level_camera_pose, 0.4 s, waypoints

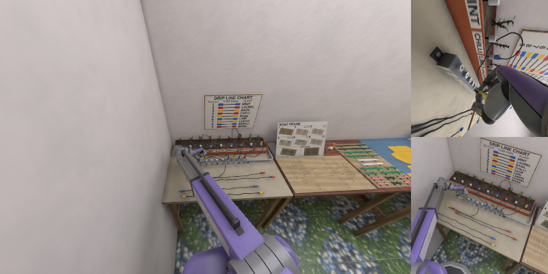R 2 797 677, 74 58 -33, 37 5 93, 0, tips 18 37 103, 19 59 104, 7 32 70, -8 29 64, -17 31 56. Base. Camera 893, 0 64 76, 100 0 0
R501699419574558467537505593000t500500500i500500500m500500500r500500500l500500500 B500500500

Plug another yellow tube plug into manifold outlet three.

R487703416556580479528505596000t501507495i502492495r500500499l501500501
